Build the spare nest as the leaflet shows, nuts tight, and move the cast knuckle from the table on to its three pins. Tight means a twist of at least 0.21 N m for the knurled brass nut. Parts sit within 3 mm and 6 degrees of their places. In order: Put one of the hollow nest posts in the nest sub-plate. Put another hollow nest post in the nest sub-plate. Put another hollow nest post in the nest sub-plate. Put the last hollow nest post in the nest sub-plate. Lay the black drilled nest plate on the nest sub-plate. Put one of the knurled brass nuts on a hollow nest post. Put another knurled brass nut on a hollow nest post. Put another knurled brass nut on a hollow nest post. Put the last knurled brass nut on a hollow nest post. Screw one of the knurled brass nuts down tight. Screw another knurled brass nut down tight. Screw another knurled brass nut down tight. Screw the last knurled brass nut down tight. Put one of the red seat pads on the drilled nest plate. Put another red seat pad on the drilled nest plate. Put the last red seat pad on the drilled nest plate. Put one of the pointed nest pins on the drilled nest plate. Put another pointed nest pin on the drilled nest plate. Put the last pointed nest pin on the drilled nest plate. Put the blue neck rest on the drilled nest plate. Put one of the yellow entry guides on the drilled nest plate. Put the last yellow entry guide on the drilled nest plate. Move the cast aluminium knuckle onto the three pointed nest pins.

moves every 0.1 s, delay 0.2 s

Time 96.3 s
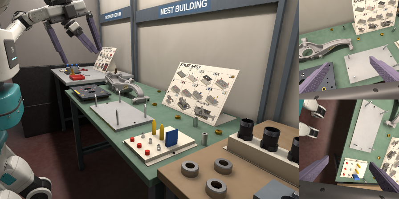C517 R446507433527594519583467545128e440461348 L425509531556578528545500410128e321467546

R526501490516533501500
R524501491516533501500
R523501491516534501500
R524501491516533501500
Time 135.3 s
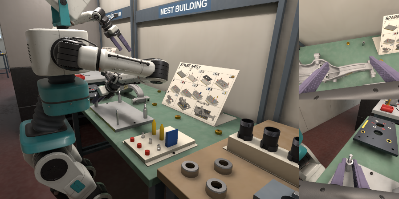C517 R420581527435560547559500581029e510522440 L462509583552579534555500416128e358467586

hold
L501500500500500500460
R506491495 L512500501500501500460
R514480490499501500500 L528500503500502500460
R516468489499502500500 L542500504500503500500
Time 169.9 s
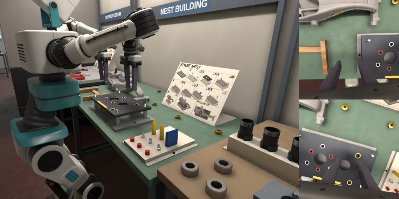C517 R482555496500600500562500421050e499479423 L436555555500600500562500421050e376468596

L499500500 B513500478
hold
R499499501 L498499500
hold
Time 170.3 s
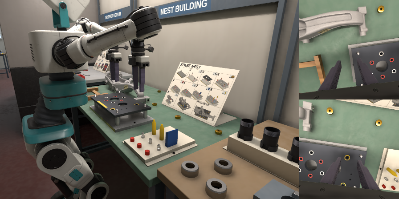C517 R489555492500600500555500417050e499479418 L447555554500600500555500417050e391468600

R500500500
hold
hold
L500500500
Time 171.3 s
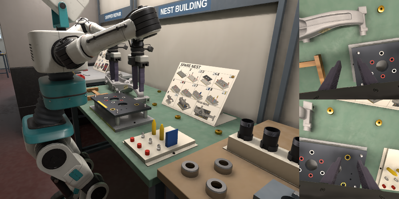C517 R490553492500600500556500417050e499479418 L448554556501600501555500417050e390469600

R542493498 L537500534504502492500
R538497498 L539500536504503492500
R529499499 L540500536504503492500e504505501
R516500499 L540499536504503491500
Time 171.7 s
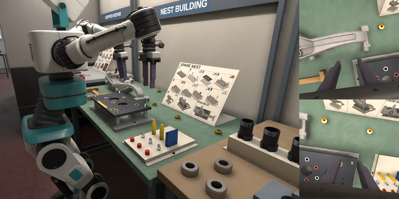C517 R506549491500600500556500417050e499481416 L463554570512599505552498414053e391472602

L540498536505503491500
L540499536505503491500
L541499536504503491500
L540501535504503492500
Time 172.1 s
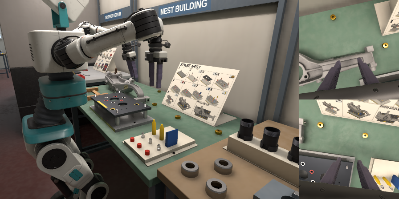C517 R510549491500600500556500417050e499481417 L481554586524596510548498412053e394476602

L540502535504503492500
L541503535504503491500e515512496
L540506535504503491500
L540510534505503490500
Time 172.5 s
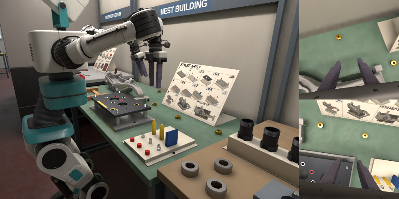C517 R510549491500600500556500417050e499481417 L498555602535593514543497410053e400482601

L539514533505503489500
L537520531506504488500
L534526528506504487500
L529534523506504487500
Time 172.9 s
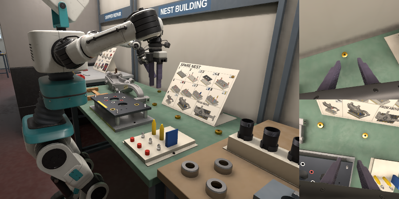C517 R510549491500600500556500417050e499481417 L514561616549585518538498408053e407492599

L523538517506504487500
L515535509506504488500
L507527504504503491500
L503515500502502495500
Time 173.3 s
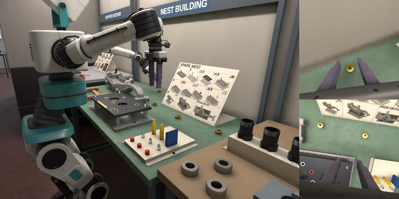C517 R510549491500600500556500417050e499481417 L524577624564574522533500405053e410505599

L501505499
R500500500
hold
hold
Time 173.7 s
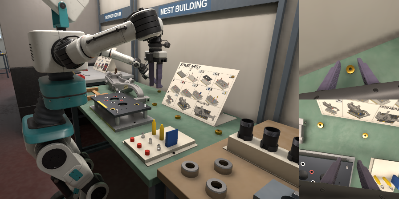C517 R510549491500600500556500417050e500481417 L524581624567571522531500405053e409508599

hold
L500510500
L500520500
L499524500
L499521500
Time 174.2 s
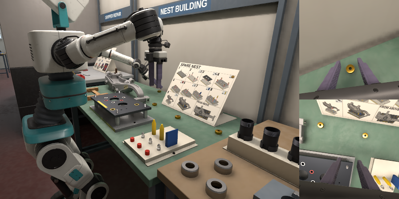C517 R510549491500600500556500417050e499481417 L524585624567571522531500405053e410510598

L499513500
hold
hold
L500500500500500500460
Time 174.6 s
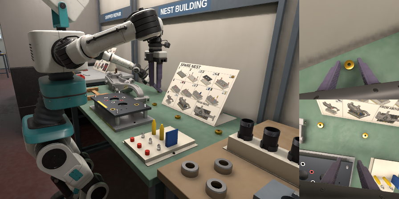C517 R510549491500600500556500417050e500481417 L524591624567571522531500405053e410514597

L500500500500500500460
L500500500500500500460
L500500500500500500460
L500500500500500500470
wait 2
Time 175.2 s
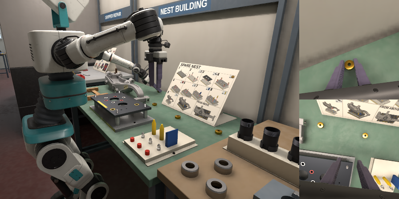C517 R510549491500600500556500417050e499481417 L524591624567571522531500405029e410514597

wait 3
L500484500500501500500
L500468499500503500500
L500456498500508500500
L499456494500513500500
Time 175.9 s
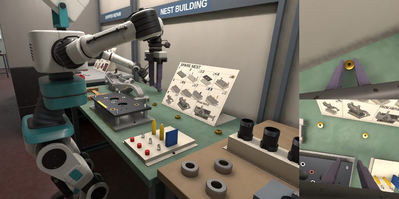C517 R510549491500600500556500417050e500481417 L524584624568570521529500404029e409510599

L495462483499516500500
L491472470499518500500
Re500500501 L487481458500517500500e481487511
L484486450500515500500
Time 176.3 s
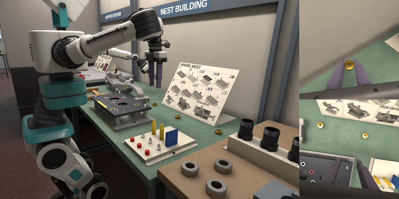C517 R510549491500600500556500417050e499481417 L522568617571571505507500400029e401505604

L481491447500513500500
L481494446500512501500
L481497446499510501500
L481499446499509500500
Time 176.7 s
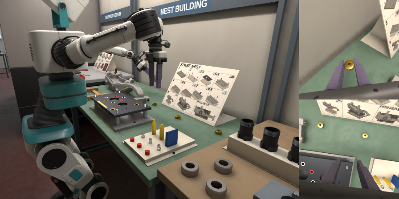C517 R510549491500600500556500417050e499481417 L515563595570571491487501401029e394499608

L481499446499509500500
L481500446500510501500e500492499
L481501446500511501500e502492498
L481500445499512500500e503495498
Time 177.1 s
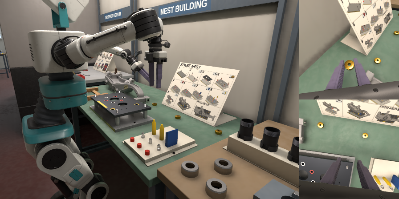C517 R510549491500600500556500417050e499481417 L505563568568571480471501404029e392495608

L481500446499513500500
L481500446500513500500
L480501446500512500500
L480500446500512500500e513498493
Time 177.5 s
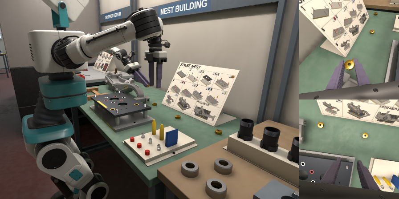C517 R510549491500600500556500417050e500481417 L498563547564571469456500410029e394494607

L480500446499513500500e515496491
L480500446499513500500
L480500446500512501500
L480499447500512501500
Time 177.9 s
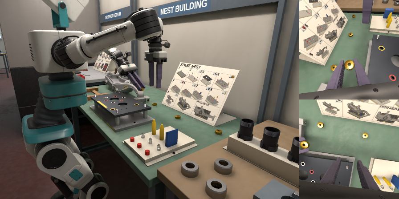C517 R510550491500600500556500417050e499481417 L490563524557570458440500420029e401493604

L480500447500512500500e523500483
L480500447499513500500e523500482
L480500447499513500500e523501481
L479500447500512500500e525502477
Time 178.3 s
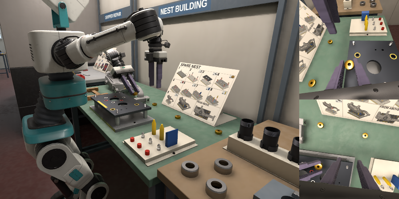C517 R510549491500600500556500417050e499481417 L480563498546571447425500434029e411493597

L479499447500512500500e525501474
L479499447500512500500e525501471
L480500448499512500500e524501468
L481501451499512500500
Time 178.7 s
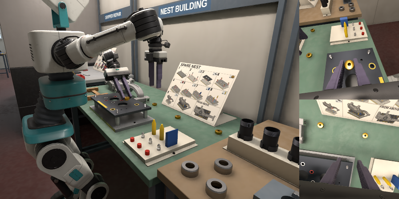C517 R510550491500600500556500417050e499481417 L472563477537571440415500447029e422493585

L485505462500509499500
L489508474500506500500
L495505487499503500500
hold
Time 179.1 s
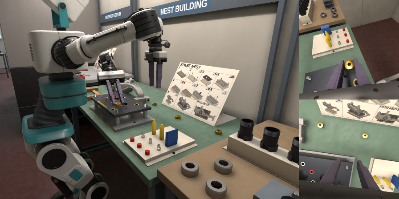C517 R510549491500600500556500417050e499481417 L465565460529571436409500459029e430495573

hold
hold
L500503501
L500505501
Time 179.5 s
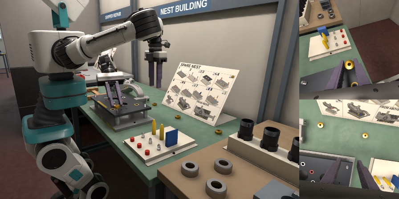C517 R510549491500600500556500417050e499481417 L465565459528571435408500460029e430496573

L500507501
L500508501
L500509500
L500508500
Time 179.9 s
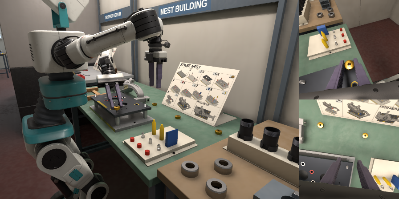C517 R510549491500600500556500417050e499481417 L465568459528571435408500460029e430499573

L500505500
hold
hold
L500500500500500500500
hold
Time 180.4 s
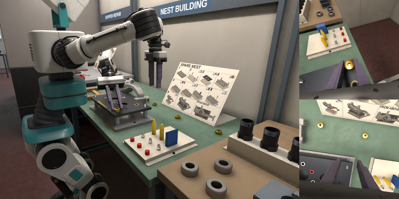C517 R510549491500600500556500417050e499481417 L465570459529570435408500460029e430500573

hold
hold
L500500500500500500523
hold
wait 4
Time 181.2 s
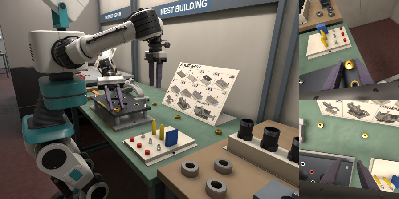C517 R510549491500600500556500417050e499481417 L465570459529570435408500460052e430500574

R506501500500500500503 L499495501
R521502499500502500500 L498482504
R536506497500503500500 L498474514
R545513496500504500500 L499479532
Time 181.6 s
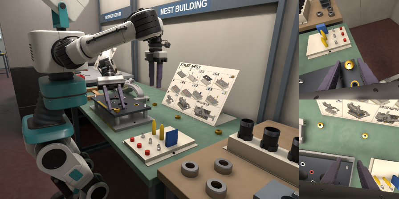C517 R512550491500600500555500417050e500482417 L465568460528570435408500460052e429498575

R547522496500505500500 L501488547
R542533497500506500500 L502495553
R534542498500506499500 L501498551e467498535
R524549498500505499500 L501500542
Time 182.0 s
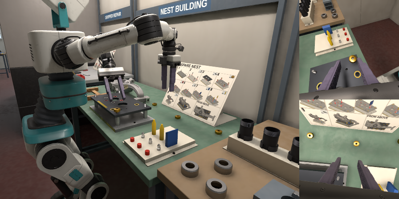C517 R531557490499600500549500413053e502487421 L465560475529570435409500460052e418492589

R515549498500504499500e505518508 L501500529
R508542500501503499500e503513505 L500501514
R503529501501502499500
R501514500 L500501499501500501500
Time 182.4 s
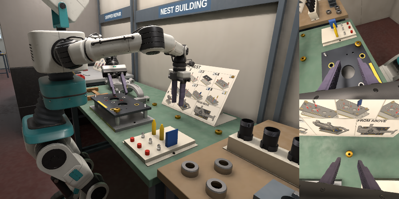C517 R540577489499600499543500410053e505495425 L465559491529570435408500460052e409494598

R500504499500501499500
hold
R500500500
R500503501
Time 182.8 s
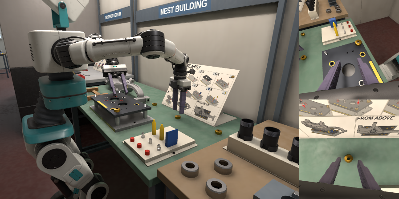C517 R540583489500600500541500409053e505496425 L465560491528571435408500460052e409493598

R500513502
R500521502
R501523501
R501518501
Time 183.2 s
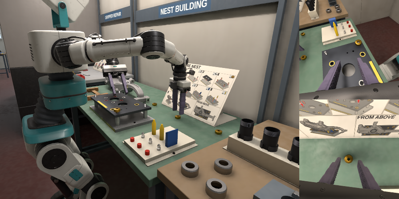C517 R540587489500600500541500409053e505498427 L465560491528571435408500460052e409493598

R500509501
hold
hold
R500500500500500500460
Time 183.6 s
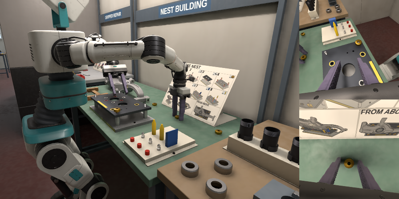C517 R540593490500600500541500409053e506500428 L465560491528571435408500460052e409493598

R500500500500500500460
R500500500500500500460
R500500500500500500460
hold
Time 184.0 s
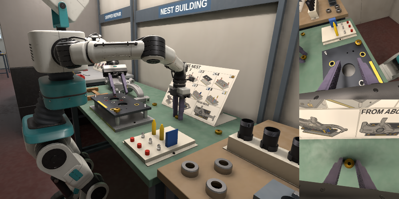C517 R540593490500600500541500409029e506500428 L465560491528571435408500460052e409493598

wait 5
R500486500
R500470500
R500458500
R497454500
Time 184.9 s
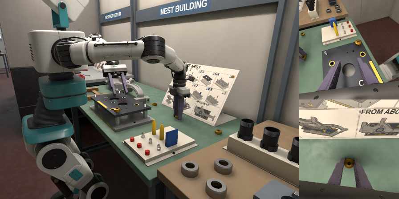C517 R540589490500600500541500409029e505498427 L465560491528571435408500460052e409493598

R486456498
R473463496
R461476494500501500500e492485479
R454487493
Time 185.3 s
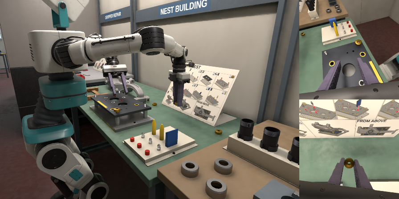C517 R536570489500600500541500409029e503490421 L465560491528571435408500460052e409493598

R450495492
R449498491
R449500491
R452502492
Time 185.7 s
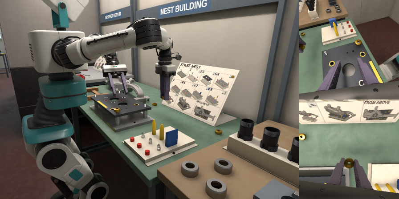C517 R516564486501600500541500409029e500488412 L465560491528571435408500460052e409494598

R464506495
R477509498e499498498
R488507499e500498501
hold
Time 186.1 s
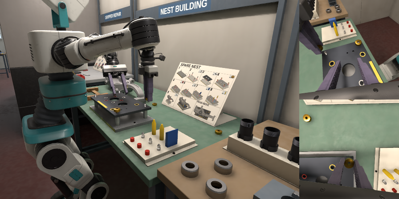C517 R499566483501600500541500409029e498488408 L465560491528571435408500460052e409494598

R499500500500501501500
hold
R500500500500500500500
R500502500
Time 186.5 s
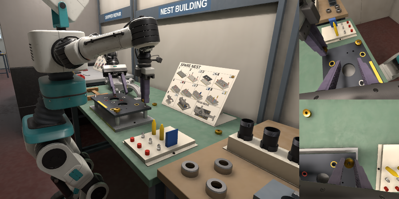C517 R497567483500600500540500408029e499488408 L465560491528571435408500460052e409493598

R500505500
R500507500
R500508500
R500508500
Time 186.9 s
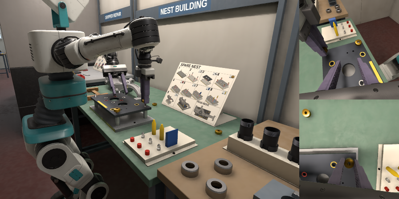C517 R497568483500600500540500408029e499488409 L465560491528571435408500460052e409493598

R500508500
R500505500
hold
hold
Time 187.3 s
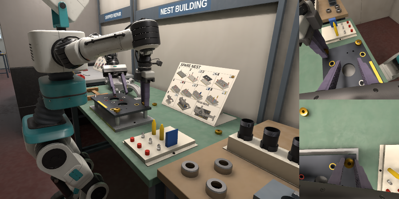C517 R497572483500600500540500408029e499489409 L465560491528571435408500460052e409493598

R499501501500500500523
hold
hold
R500501500
hold
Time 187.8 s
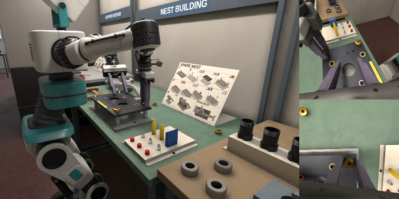C517 R497572483500600500540500408052e499489409 L465560491528571435408500460052e409493598

hold
R500492500 L499497508
R500478500 L499491521
R502473511 L497489534
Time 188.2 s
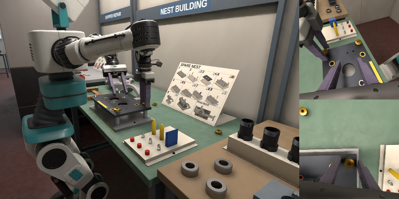C517 R497571483500600500540500408052e499489409 L465559493528571435408500460052e408493599

R507480530500501500500 L496491545
R511489543 L496495551
R512495549e509490549 L497497553
R511498550e506492551 L497498553
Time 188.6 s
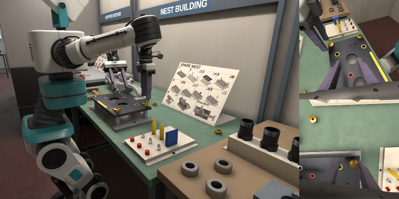C517 R499562494500600500539500408052e501485419 L464555511528571435408500460052e393498608

R512499550 L496499553
R512501551 L496500553
R512504550 L497500552
R512509549501501499500 L497500552
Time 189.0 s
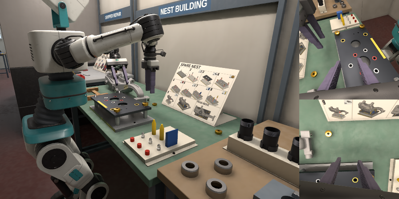C517 R504562516499600499539500408052e503483442 L462555534528571435408500460052e377503614

R512516547 L496501552
R511525541501501499500 L497500547e485500502
R509535534 L498500538e489499501
R507538523 L499500525e495500501
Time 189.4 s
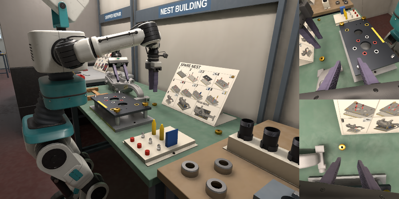C517 R509570538499600499538500408052e500489463 L460554558528570435408500460052e367505615

R504534511 Le498499500
R503523504 L500500501
R501511500
hold
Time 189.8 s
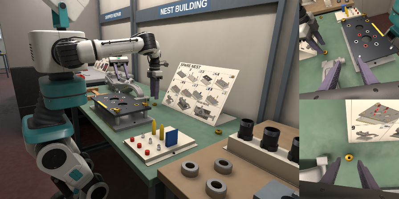C517 R510582543500600500538500407052e499497471 L460555563528571435408500460052e366504615

R501500500500501500500
hold
R500500500
R500505500
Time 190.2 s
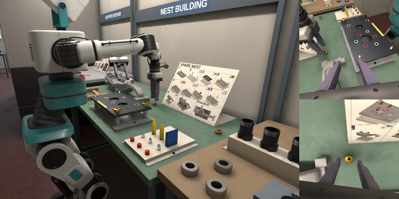C517 R511583543500600500537500407052e499498471 L460555563528571435408500460052e366504615

R500515500
R500522500
R500523500
R501517500
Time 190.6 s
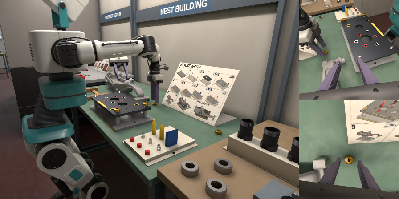C517 R511588543500600500537500407052e498501471 L460555563528571435408500460052e366504615

R500508500
hold
hold
R500500500500500500460
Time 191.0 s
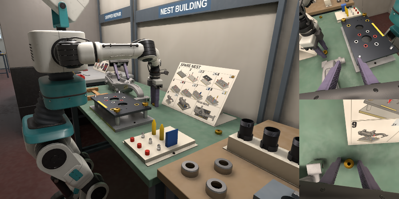C517 R511593543500600500537500407052e498503472 L460555563528571435408500460052e366504615

R500500500500500500460
R500500500500500500460
hold
R500500500500500500469
hold
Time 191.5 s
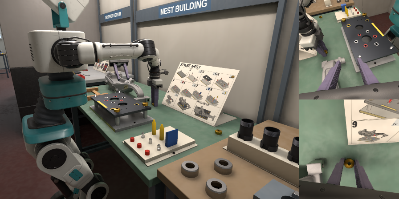C517 R511593543500600500537500407028e498503472 L460555563528571435408500460052e366504615

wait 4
R500483500
R500466500
R498453500500499500500
R491451498
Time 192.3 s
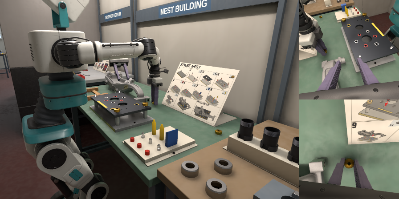C517 R511586543500600500537500407028e499499471 L460555563528571435408500460052e366504615

R475459495
R459472493e499475489
R450483490e498478492
R446489490
